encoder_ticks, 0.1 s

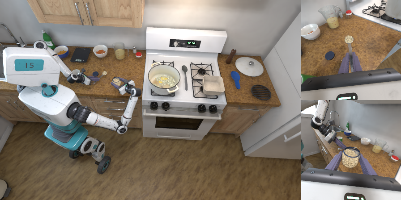R joints 22 36 21 110 -76 97 -39, 440 -236 1128, 31 89 -34, 94 -33 0, 65. L joints 118 12 -122 128 -135 67 119, 469 -2 1008, 73 -19 -66, -25 -97 0, 13. Torso joints 392. Base. Camera -267 -852 2216, 51 22 -83, 43 -90 2
2297,2461,2292,3302,1180,3156,1608,65,3395,2183,661,3502,513,2813,3398,13,392,0,0,2048

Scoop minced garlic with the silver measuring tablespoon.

2297,2461,2292,3302,1180,3155,1608,55,3348,2156,624,3487,449,2822,3440,0,392,0,0,2048
